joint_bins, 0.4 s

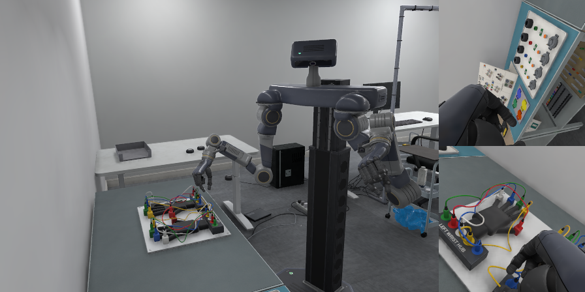R joints 29 10 13 112 33 -100 -26, 402 -317 881, -1 27 -96, 100 2 0, 7, tips 15 31 124, 15 62 125, 7 44 74, -10 40 66, -21 39 59. L joints 96 44 -39 136 51 -104 -41, 321 448 1075, 20 61 -77, -95 31 0, 11, tips 15 -28 124, 15 -66 126, 6 -43 74, -10 -40 66, -22 -39 60. Torso joints 580. Base. Camera 1229 828 1451, -61 -76 -25, -77 63 -4

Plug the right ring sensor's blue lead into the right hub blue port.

147 172 139 54 154 102 100 19 128 128 128 128 128 128 128 128 128 128 128 128 128 128 128 129 128 129 128 129 128 127 30 128 128 128 128 128 128 128 128 128 128 128 128 128 128 128 128 128 128 128
